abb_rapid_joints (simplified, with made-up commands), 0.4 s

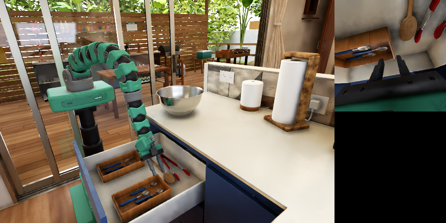R joints -20 26 -1 23 26 -11 -5, 680 174 87, 65 0 -76, 0 100 -1, 35. Torso joints 404. Camera 1337 -171 689, -79 49 -37, 55 84 -5
MoveAbsJ [-19.6,26.4,-1.2,23.3,25.8,-11.2,-4.9], v10, fine, tool0;
g_MoveTo 35.0;
Set_torso [403.6];

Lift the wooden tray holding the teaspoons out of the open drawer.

MoveAbsJ [-20.3,28.8,-0.5,20.6,28.1,-10.1,-8.4], v150, fine, tool0;
